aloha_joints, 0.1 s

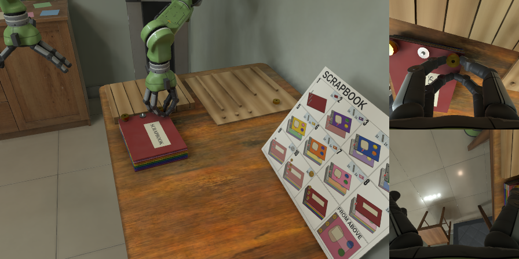R joints 12 0 83 21 48 -131 -59, 548 -299 198, 0 0 -100, -7 100 0, 126, tips 18 -100 127, 18 103 129, -18 101 129, -18 -103 128. L joints -14 -1 69 19 33 -105 -9, 538 86 59, 0 0 -100, -56 83 0, 18, tips 19 15 146, 18 -19 146, -18 -5 143, -18 5 143. Torso joints 726. Base. Camera 1448 226 654, -81 -3 -59, -4 100 0
[-0.239, -0.012, 1.197, 0.331, 0.577, -1.832, -0.160, 0.14, 0.019, 0.015, 0.146, 0.018, -0.019, 0.146, -0.018, -0.005, 0.143, -0.018, 0.005, 0.143, 0.214, 0.003, 1.451, 0.367, 0.831, -2.287, -1.027, 1.00, 0.018, -0.100, 0.127, 0.018, 0.103, 0.129, -0.018, 0.101, 0.129, -0.018, -0.103, 0.128, 0.726, 0.000, 0.000, 0.000]

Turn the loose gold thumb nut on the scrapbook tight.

[-0.241, 0.000, 1.176, 0.336, 0.575, -1.829, -0.228, 0.03, 0.018, -0.004, 0.138, 0.018, 0.005, 0.135, -0.018, 0.011, 0.134, -0.018, -0.010, 0.135, 0.214, 0.006, 1.448, 0.366, 0.831, -2.287, -1.027, 1.00, 0.018, -0.101, 0.127, 0.018, 0.103, 0.129, -0.018, 0.102, 0.129, -0.018, -0.102, 0.128, 0.725, 0.000, 0.000, 0.000]
